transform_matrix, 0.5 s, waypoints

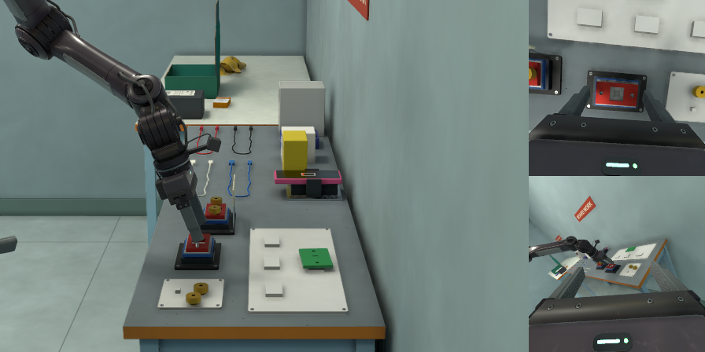R 306 -183 249, 51 86 -7, 76 -49 -44, 110. L 424 337 60, 33 9 -94, 27 -96 0, 88. Base. Camera 963 -1161 651, -25 92 -29, 96 26 0
right matrix: 0.408 0.756 0.511 0.306 -0.170 -0.487 0.857 -0.183 0.897 -0.437 -0.070 0.249; gripper: 0.110
left matrix: 0.906 0.270 0.326 0.424 0.254 -0.963 0.092 0.337 0.339 0.000 -0.941 0.060; gripper: 0.088
base: 0.000 0.000 0.000

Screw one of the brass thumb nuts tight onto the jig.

right matrix: 0.408 0.756 0.511 0.306 -0.171 -0.487 0.857 -0.183 0.897 -0.437 -0.070 0.249
left matrix: 0.646 0.726 0.236 0.439 0.715 -0.684 0.145 0.296 0.267 0.076 -0.961 0.059; gripper: 0.080
